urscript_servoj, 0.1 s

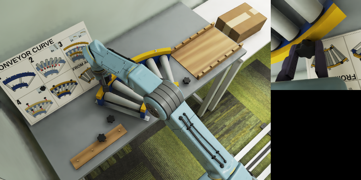R joints -9 56 -3 51 -23 88 -12, 731 92 111, 0 0 -100, 12 99 0, 31. Torso joints 504. Base. Camera 194 335 993, 40 -32 -86, -62 -78 0
servoj([-0.1537, 0.9700, -0.0463, 0.8882, -0.4076, 1.5292, -0.2110])
rq_move(144)
set_torso([0.504])
set_base([0.000, 0.000, 0.0000])

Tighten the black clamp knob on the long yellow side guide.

servoj([-0.1564, 0.9744, -0.0531, 0.8796, -0.4038, 1.5348, -0.1844])
rq_move(255)
